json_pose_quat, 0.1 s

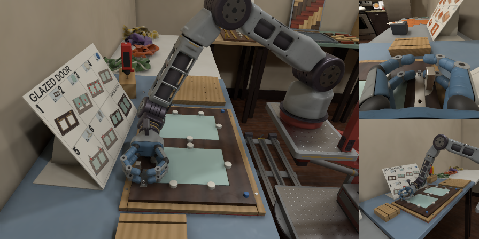R 865 388 870, 0 97 -24, 100 0 0, 15, tips 18 -15 131, 18 15 131, -18 15 131, -18 -15 130. Base. Camera 800 875 1356, -3 -85 -53, -100 0 5
{"arm": {"position": [0.865, 0.388, 0.870], "rotation": [0.435, -0.559, -0.557, -0.434], "gripper": 0.015, "thumb": [0.018, -0.015, 0.131], "index": [0.018, 0.015, 0.131], "middle": [-0.018, 0.015, 0.131], "ring": [-0.018, -0.015, 0.130]}, "base": [0.000, 0.000, 0.000]}

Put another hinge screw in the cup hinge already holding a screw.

{"arm": {"position": [0.866, 0.388, 0.874], "index": [0.018, 0.016, 0.131], "ring": [-0.018, -0.016, 0.130]}}
